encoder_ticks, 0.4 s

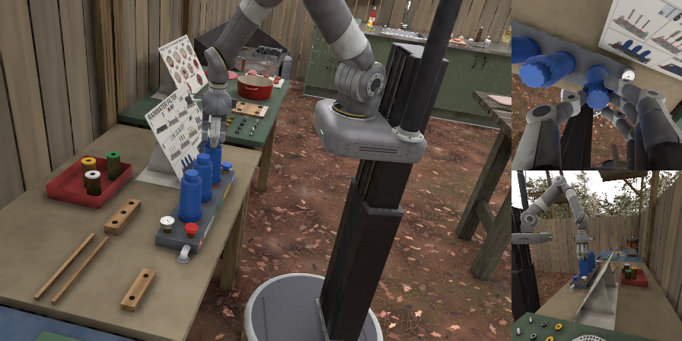R joints -30 39 -48 124 38 44 21, 486 -86 212, 0 0 -100, 6 -100 0, 36, tips 0 -29 176, 30 21 177, 0 30 179, -30 21 177. Torso joints 932. Base. Camera 476 1195 813, -10 -87 -48, -99 5 12
1710,2490,1503,3463,2479,2551,2291,36,0,-29,176,30,21,177,0,30,179,-30,21,177,932,0,0,2048

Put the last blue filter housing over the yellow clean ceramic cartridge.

1609,2590,1369,3461,2586,2664,2740,21,0,-20,173,30,21,177,0,18,176,-30,20,177,933,0,0,2048
